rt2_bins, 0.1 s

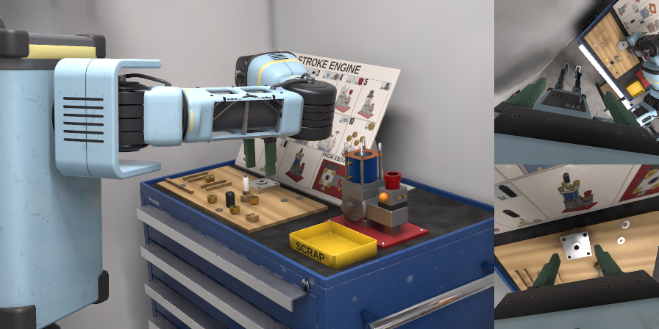R 504 -282 60, 0 1 -100, -56 -83 0, 65. L 361 -11 478, 0 0 -100, 0 -100 0, 110. Base. Camera -996 -889 558, 88 37 -29, 37 -93 -6

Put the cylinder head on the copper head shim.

0 128 128 128 128 128 128 104 128 128 128 128 128 128 0 128 128 128
